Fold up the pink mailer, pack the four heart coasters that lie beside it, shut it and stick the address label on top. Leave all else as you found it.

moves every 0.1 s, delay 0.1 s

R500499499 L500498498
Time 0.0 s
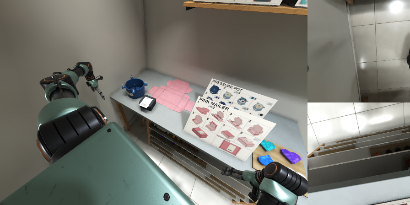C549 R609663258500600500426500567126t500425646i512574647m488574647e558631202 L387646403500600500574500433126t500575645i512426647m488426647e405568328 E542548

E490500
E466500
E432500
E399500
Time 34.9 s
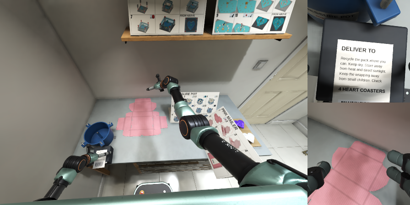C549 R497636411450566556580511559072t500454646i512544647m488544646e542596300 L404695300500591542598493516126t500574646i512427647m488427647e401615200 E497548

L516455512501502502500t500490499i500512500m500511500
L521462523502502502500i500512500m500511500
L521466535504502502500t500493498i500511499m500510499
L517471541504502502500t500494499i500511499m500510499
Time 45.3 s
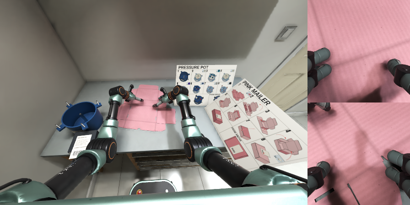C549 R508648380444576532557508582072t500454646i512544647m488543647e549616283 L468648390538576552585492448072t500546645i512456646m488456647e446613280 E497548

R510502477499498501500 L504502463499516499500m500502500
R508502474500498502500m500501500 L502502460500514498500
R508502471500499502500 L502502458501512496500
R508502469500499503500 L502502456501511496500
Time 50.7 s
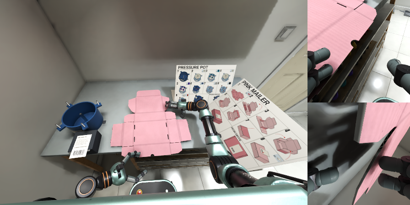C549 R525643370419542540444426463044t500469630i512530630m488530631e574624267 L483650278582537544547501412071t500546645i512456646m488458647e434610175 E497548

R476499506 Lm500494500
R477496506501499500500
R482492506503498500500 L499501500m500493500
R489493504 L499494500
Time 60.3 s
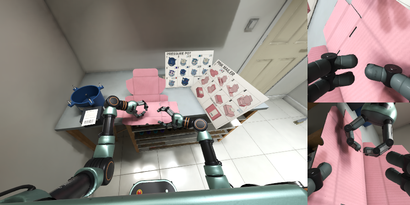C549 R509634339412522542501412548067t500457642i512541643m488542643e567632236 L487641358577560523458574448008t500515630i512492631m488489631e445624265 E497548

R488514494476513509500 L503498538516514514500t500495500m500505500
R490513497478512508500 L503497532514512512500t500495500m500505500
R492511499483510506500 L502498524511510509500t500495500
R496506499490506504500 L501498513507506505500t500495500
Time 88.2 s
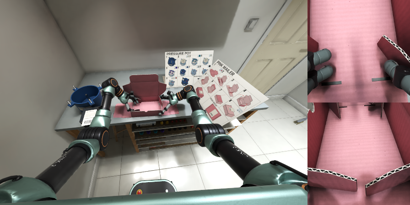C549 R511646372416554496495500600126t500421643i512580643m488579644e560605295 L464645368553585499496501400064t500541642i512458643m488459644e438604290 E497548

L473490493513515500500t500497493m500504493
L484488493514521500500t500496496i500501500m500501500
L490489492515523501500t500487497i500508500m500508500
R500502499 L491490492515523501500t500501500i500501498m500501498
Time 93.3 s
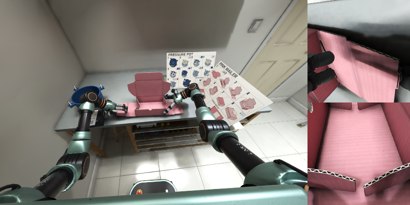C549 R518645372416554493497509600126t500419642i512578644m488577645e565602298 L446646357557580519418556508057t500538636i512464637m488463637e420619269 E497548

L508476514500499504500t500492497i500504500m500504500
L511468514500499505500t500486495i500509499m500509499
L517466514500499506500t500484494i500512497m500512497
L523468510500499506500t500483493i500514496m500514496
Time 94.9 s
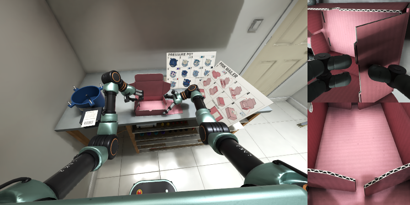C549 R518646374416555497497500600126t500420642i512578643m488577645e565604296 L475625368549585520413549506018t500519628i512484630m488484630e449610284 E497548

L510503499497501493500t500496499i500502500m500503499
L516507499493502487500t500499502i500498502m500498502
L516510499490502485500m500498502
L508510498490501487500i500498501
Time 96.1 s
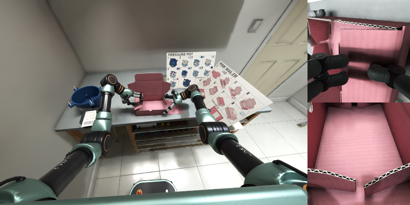C549 R518646374416555497497500600126t500420642i512578643m488577645e565603297 L475632366562578503422562496022t500519629i512480631m488480631e441608287 E497548

L492509497499500511500t500515503i500494500m500494500
Rt500524508i500481506m500474507 L495509498500500509500t500514503m500494500
L497509499500500508500i500495500m500494500
L497509499500500508500t500502499i500494500m500493500
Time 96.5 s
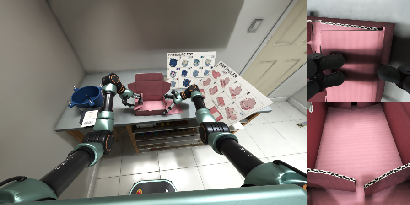C549 R518646374416555497497500600126t500419642i512578643m488577645e565603297 L471635365551586503414551496041t500533631i512475630m488475630e443607287 E497548

L500512499t500496498i500495500m500494500
L503517499500500504500t500495499i500496501
L505519499499500511500t500496500m500497501
L506518499499500520500t500497500i500502501m500502501
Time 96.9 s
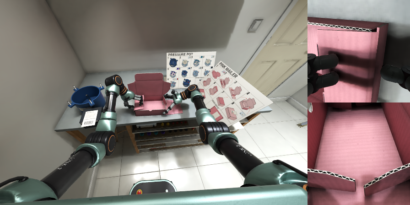C549 R518646374416555497497500600126t500419642i512577643m488577645e565603296 L471640365544590502410544496046t500533629i512470630m488469630e446608286 E497548

L505516499499500523500t500496500i500499501m500504501
L501516499499500520500t500495499i500502500m500503500
L497515499500500514500
L495513498500500510500i500503499m500502499
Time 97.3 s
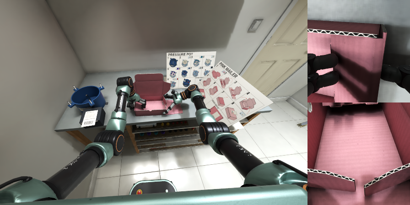C549 R518646374416555498497500600126t500419642i512578643m488577645e564604296 L472647365519598501402519495043t500530630i512469630m488470631e456605287 E497548

L493511498500500508500t500496499m500503499
L492509499500500506500i500503500
L491505499500500500500t500499500i500502501m500501500
L491501499501500493500m500501500
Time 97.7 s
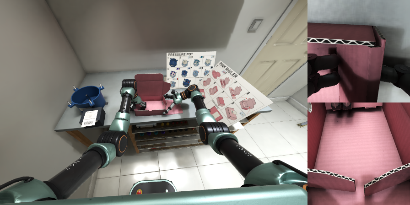C549 R518646374416555498497500600126t500419642i512578643m488577645e564604296 L470652365508600500400508495037t500525628i512471629m488472630e458606286 E497548

L493499499501500491500t500499500i500502500
L496499499501500494500i500503499m500502500
Lt500498500i500504499m500503500
L499498499500500499500t500498499m500504499
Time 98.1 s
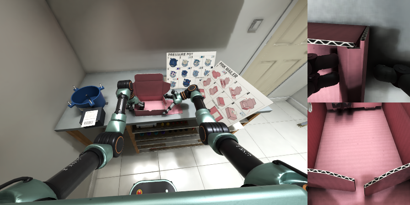C549 R518646374416555498497500600126t500419642i512578643m488577645e565604296 L469652365517599501402517495037t500525628i512471631m488471630e455607285 E497548

Lt500497499i500504499m500504499
Lt500497499i500505499m500504499
R499499499500500500500 L499499499m500504499
Lt500497499i500505498m500505498
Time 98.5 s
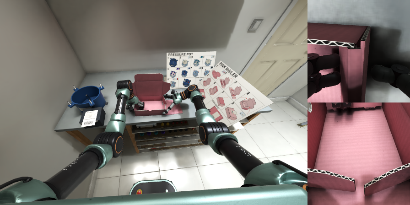C549 R518646374416554498497500600126t500419642i512578643m488577645e564604296 L469652365518598501402518496032t500522628i512473630m488473630e454607285 E497548

Lt500497499i500506498m500505498
L499499499t500497499m500505499
Lt500497499i500506498m500505499
Lt500496499i500506498m500505499
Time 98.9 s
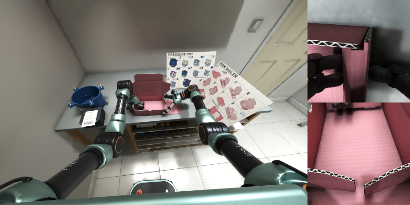C549 R517646374416554498497500600126t500419642i512578643m488577645e564604296 L469652364518598501402518495025t500519627i512476630m488476629e454607285 E497548

Lt500495499i500506499m500506499
R501499498t500531510i500478507m500469508 L499497499500500498500t500494499i500506499
R502500498t500532510i500476508m500468508 L498496499500500496500t500493498i500506499m500506499
R501500497t500533510 L497495500501500496500t500493497i500506498m500506498
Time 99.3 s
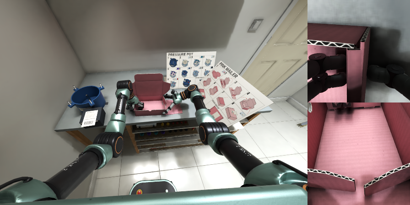C549 R518646374416554498497499600126t500419642i512578643m488577645e564604296 L469652364518598501402518495019t500516627i512480629m488480629e454607285 E497548

Lt500493497i500507498m500507498
L500498499500500501500t500493497i500507497m500507497
Lt500492497i500507497m500507497
L500499499500500503500t500492496i500508497m500508497
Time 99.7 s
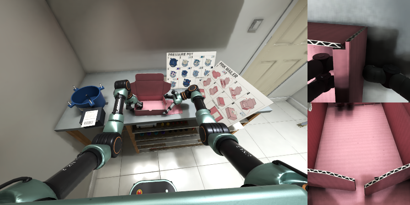C549 R518646374416554498497500600126t500419642i512578643m488577645e565604296 L468651364521598501402521495012t500513626i512484629m488484629e453608285 E497548

L500501499500500506500t500491495i500508497m500508497
L500502499500500508500t500490495i500509497m500509497
L500501499500500506500t500489494i500509496m500509496
L500500500t500488493i500510496m500510496
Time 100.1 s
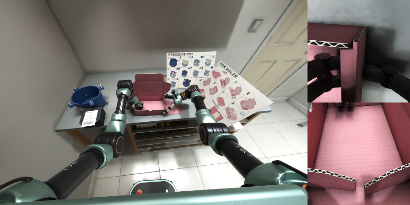C549 R518646374416554498497500600126t500419642i512578643m488577645e565604296 L468652364513599501401513495009t500512627i512485629m488485629e455607285 E497548

Lt500487492i500510496m500510496
L500500499500500500500t500487491i500510496m500510496
R499500498 Lt500487491i500510496m500510496
Lt500486491
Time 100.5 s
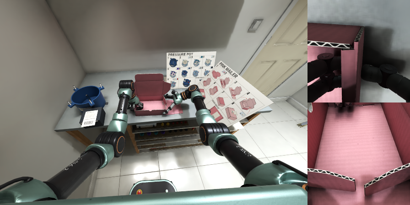C549 R518646374416554498498500600126t500419642i512578643m488577645e565604296 L468652365510599501401510495005t500510628i512488629m488488629e456607285 E497548

R498500498t500517507i500487505m500482506
R497500498t500502501i500499501m500498501 Lt500486490m500510495
R496500498499498500500t500499499i500501499m500501499
R495500498t500498499i500502499m500502499
R501499498500498500500t500497498i500502498m500503498
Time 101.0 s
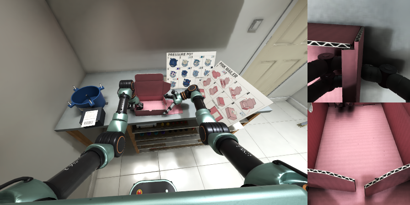C549 R518646374416554497496500600126t500416641i512582641m488580643e564603296 L467652365510599501401510495005t500510628i512488629m488488629e456607285 E497548

R514498497t500494496i500506496m500508495
R526497492t500494495i500508494m500509494
R530495481t500496497i500505497m500506496
R521487472500499501500t500499499i500501500m500502498
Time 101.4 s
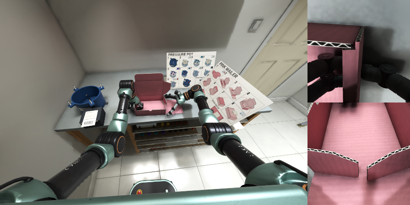C549 R525646372416555496495500600126t500411637i512588637m488588639e568604296 L468652365510599501401510495004t500510628i512488629m488488629e456607285 E497548

R506474472499497505500
R494466479499495508500i500499501
R489465489499494509500
R490473496499495507500
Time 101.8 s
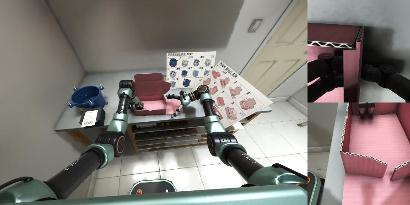C549 R527636362413548492491500600126t500411636i512588638m488588638e573611287 L468652365510599501401510495004t500509628i512488629m488488629e456607286 E497548

R495485499
hold
hold
hold
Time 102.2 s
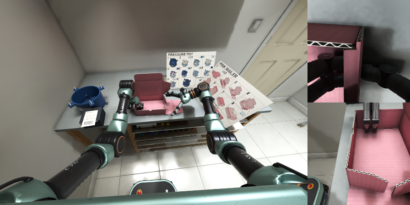C549 R525630362411544489488500599126t500411636i512588638m488588638e572610289 L468652365510599501401510495004t500509628i512488629m488488629e456607285 E497548

Rm500499500
R499499499t500504503i500497503m500496503
Rt500509506i500492506m500492506
Rt500512508i500488508m500488508 Lt500486488i500509496
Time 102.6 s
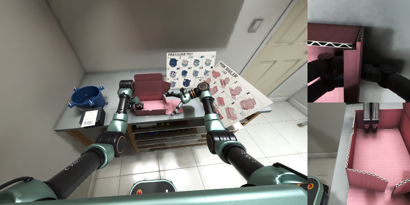C549 R525630362411544489488500599126t500413638i512587639m488586639e573610289 L468652365510599501401510495004t500509628i512488629m488488629e456607285 E497548

Rt500511506i500488506m500489506
Rm500493504
hold
hold
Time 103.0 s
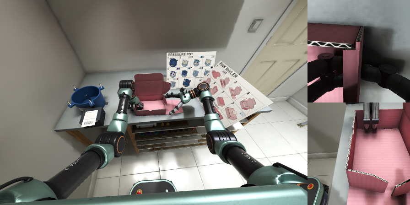C549 R525630362411544489488500599126t500425645i512574646m488575646e572610289 L468652365510599501401510495004t500509628i512488629m488488629e456607285 E497548

hold
R484497500t500507500i500492500m500492500 Lt500487490i500508497m500509496
R468496500500500501500t500512500i500487500m500488500 Lt500489491i500506498m500507497
R454494501t500512500i500488500m500489499 Lt500490493i500505499m500506498
R451494501499500500500t500508500i500495500m500496500 Lt500491493i500504499m500506498
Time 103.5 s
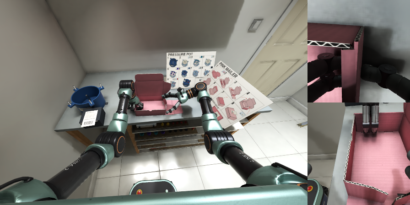C549 R517630362411543489488501599112t500435646i512563647m488564647e565611289 L468652365510599501401510495005t500509628i512487630m488487629e456607285 E497548

R449493501499500500500t500499500i500497500m500496500 Lt500492493m500505498
R449494501t500499500 Lt500493494i500504499
R448494501499500501500t500501500 Li500503500
R450495501t500501500m500500499 Lm500504499
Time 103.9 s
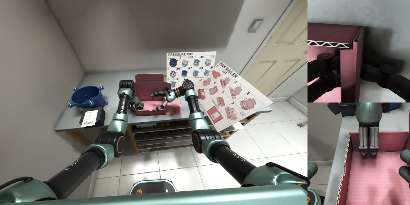C549 R498628363411543488488502599106t500437646i512559647m488560647e555610290 L468652365510599501401510495005t500509628i512487630m488487629e456607285 E497548

R455499501t500504501i500496501m500497501
R461503501500500500500t500502500i500499500m500499500 Lt500494495
R466507501t500504500i500497500m500496500
R471507502t500499500i500501500m500501500
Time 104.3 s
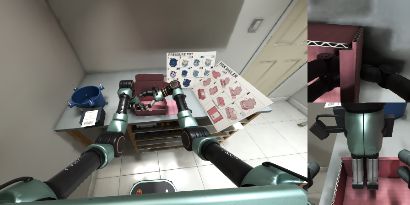C549 R479628364410542487487503599100t500440646i512557647m488558647e544606292 L468652365510599501401511495005t500509627i512487631m488487630e456607285 E497548

R481508501t500499500
R492506501i500502500m500502500
R499508500 L500499499
R501508500
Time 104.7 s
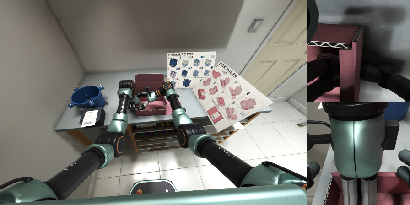C549 R471631364410542487487503599101t500440646i512558647m488558647e540603294 L468652365511599501401511495005t500509627i512487631m488487630e456607285 E497548

R501509499
R501511499
R501513498
R501513498m500502500 Lt500494496i500505498
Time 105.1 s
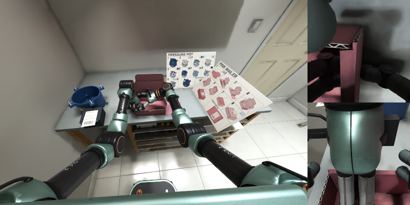C549 R471633366410541488487500599100t500441646i512558647m488557647e540603295 L468652365510599501401510495005t500509627i512487631m488487630e456607286 E497548

R501513498m500503500
Lt500495497i500504499m500504499
Rm500504500 Lt500498499i500501500m500501500
Lt500501500i500499500m500499500
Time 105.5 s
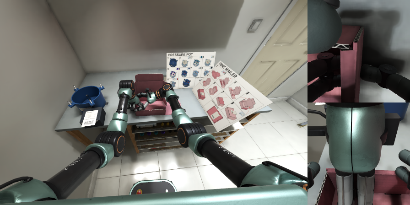C549 R470633366409541489487497599099t500441646i512558647m488556646e540603295 L467652365510599501401510495005t500509628i512487631m488487630e456606287 E497548

Rm500505500 Lt500502500i500498500m500498500
Rm500506500 Lt500504500i500496500m500497500
Lm500497500
Rm500506500
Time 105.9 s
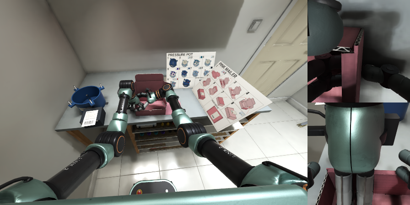C549 R470633366409541489487497599100t500441646i512558647m488557646e540603295 L468652365510599501401511495011t500512628i512484632m488484630e456606287 E497548

R502512498 Lt500503501i500500499m500501500
Rm500506500 Lt500504501m500501500
Rm500507500 Lt500503501
Lt500502501
hold
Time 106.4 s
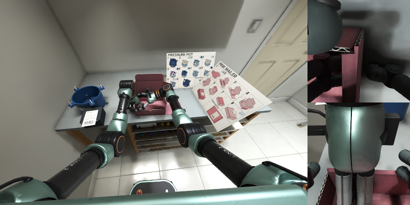C549 R470633366409541489487497599100t500441646i512558647m488558647e540603295 L468652365511599501401511495017t500517629i512483631m488484630e456606287 E497548

hold
Rm500507499
hold
L499501502
L498501502
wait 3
